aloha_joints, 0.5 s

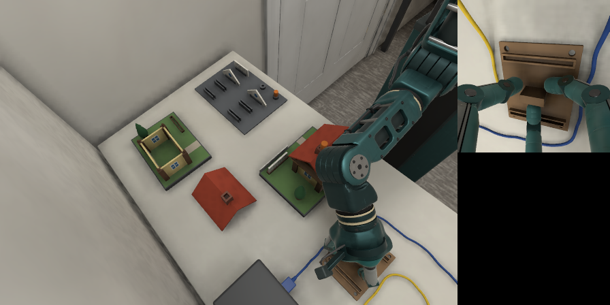R joints -9 -16 109 51 -71 119, 302 161 846, -3 29 -96, -41 -88 -25, 30, tips 0 -24 153, 20 12 152, -20 12 153. Torso joints 771. Base. Camera 493 116 1464, -17 -46 -87, -83 55 -13
[-0.162, -0.277, 1.910, 0.892, -1.243, 2.076, 0.20, 0.000, -0.024, 0.153, 0.020, 0.012, 0.152, -0.020, 0.012, 0.153, 0.771, 0.000, 0.000, 0.000]

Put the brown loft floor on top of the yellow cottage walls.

[-0.162, -0.277, 1.910, 0.891, -1.243, 2.076, 0.09, 0.000, -0.014, 0.153, 0.013, 0.007, 0.153, -0.012, 0.007, 0.153, 0.771, 0.000, 0.000, 0.001]
